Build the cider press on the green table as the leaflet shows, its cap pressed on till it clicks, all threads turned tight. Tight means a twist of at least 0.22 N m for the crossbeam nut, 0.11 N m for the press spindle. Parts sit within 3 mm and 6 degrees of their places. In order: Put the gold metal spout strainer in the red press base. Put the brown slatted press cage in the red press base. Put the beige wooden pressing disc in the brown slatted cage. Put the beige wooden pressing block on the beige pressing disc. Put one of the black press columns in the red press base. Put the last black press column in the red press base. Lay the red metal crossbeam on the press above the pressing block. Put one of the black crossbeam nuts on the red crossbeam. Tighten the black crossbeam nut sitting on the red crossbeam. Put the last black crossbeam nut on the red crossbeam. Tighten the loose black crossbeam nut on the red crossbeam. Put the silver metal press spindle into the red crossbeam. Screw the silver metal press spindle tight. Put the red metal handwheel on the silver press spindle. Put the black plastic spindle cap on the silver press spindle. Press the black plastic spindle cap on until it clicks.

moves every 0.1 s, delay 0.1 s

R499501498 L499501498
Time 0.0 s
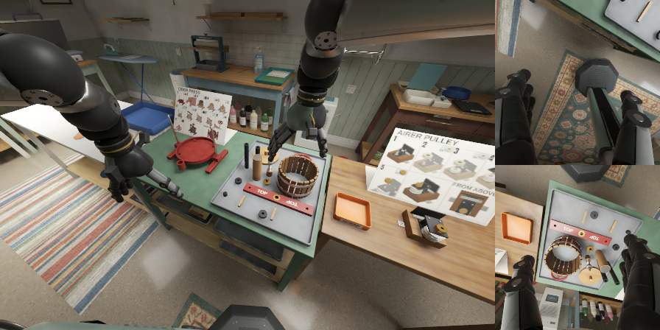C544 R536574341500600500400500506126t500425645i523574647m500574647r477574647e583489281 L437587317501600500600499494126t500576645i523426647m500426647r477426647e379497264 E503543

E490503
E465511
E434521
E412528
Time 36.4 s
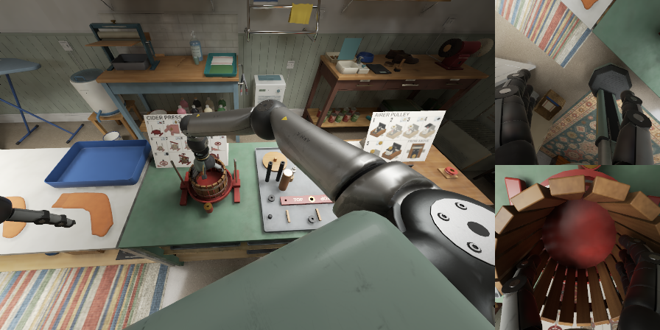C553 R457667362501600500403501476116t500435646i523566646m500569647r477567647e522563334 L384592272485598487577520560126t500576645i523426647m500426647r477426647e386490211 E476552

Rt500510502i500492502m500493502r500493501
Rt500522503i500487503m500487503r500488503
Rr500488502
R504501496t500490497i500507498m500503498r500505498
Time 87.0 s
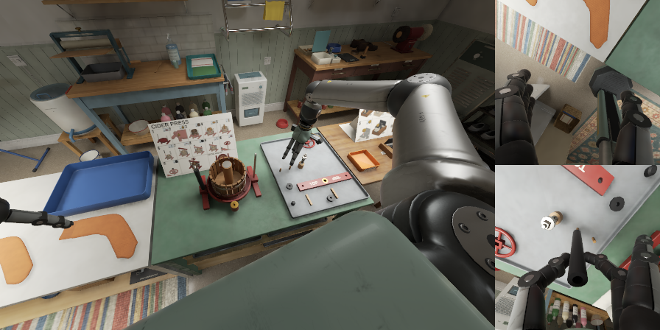C552 R566653394500600500436500423014t500483644i523587641m500515646r477587641e601547333 L383592272485598487577520560126t500576645i523426647m500426647r477426647e386491211 E476552

hold
hold
R493490496
R483478493
R474467490e481483509
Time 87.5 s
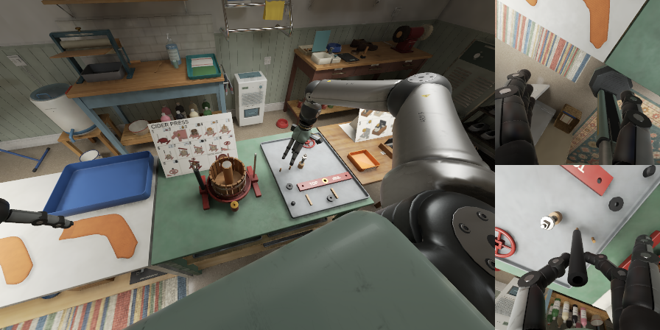C553 R565651393500600500436500423014t500483644i523587641m500515646r477587641e601546333 L383592272484598487577521560126t500576645i523426647m500426647r477426647e385490211 E476552

R468460487
R464456486
R465457485e470475511
R465456486e466468510
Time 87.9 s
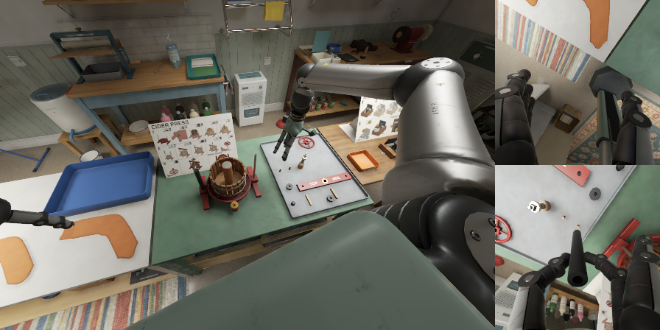C552 R551635389500600501436501423014t500483644i523587641m500515646r477587641e600539333 L383592272484598487577520560126t500576645i523426647m500426647r477426647e385491211 E476552

R465456487499500501500e462465509
R466458487e459465508
R468460487e458469507
R470467488e458471505
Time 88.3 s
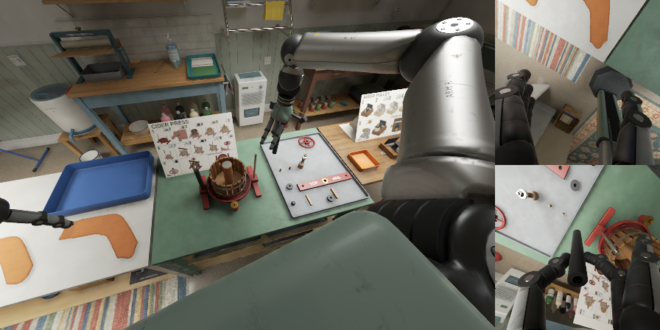C552 R534615383500600500436500423014t500483644i523587641m500515646r477587641e592524333 L383592272484598487577521560126t500576645i523426647m500426647r477426647e386490211 E476552

R473476489e458477505
R472482489e458485507
R470488488e457491508
R471494489e456491507
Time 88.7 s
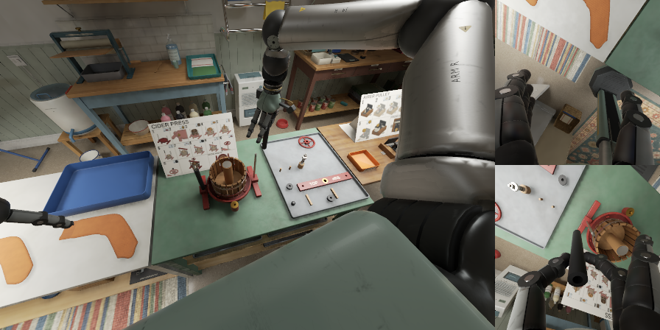C552 R521603379500600500436500423014t500483644i523587641m500515646r477587641e583514333 L383592272484598487577521560126t500576645i523426647m500426647r477426647e386490212 E476552

R476499490e458491505
R488500493e467495504
R499500497
hold
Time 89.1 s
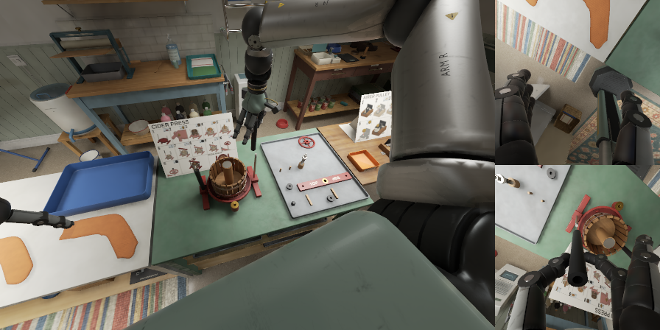C552 R510601375500600500436500423014t500483644i523587641m500515646r477587641e576510333 L383592272485598487577520560126t500576645i523426647m500426647r477426647e386490212 E476552

hold
hold
hold
R506503495
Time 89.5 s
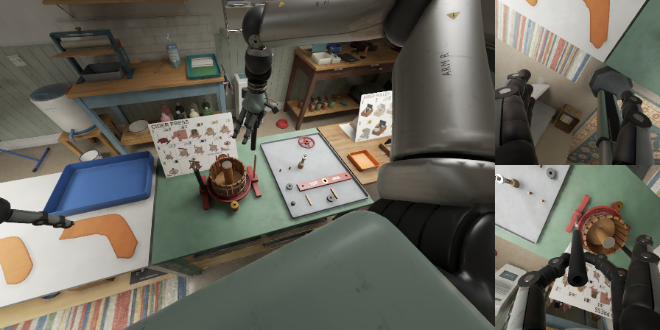C552 R510601375499600499436499423014t500483644i523587641m500515646r477587641e575510333 L383592272484598487577521560126t500576645i523426647m500426647r477426647e386490211 E476552

R511505492499500500500
R512506493
R509507496
R505507498
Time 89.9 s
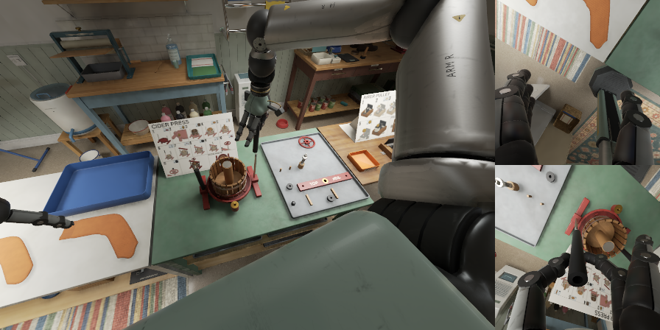C552 R512602373500600499436499423014t500483644i523587641m500515646r477587641e579511333 L383592272485598487577520560126t500576645i523426647m500426647r477426647e386490211 E476552

R502507498
R501505499
R502502499
hold
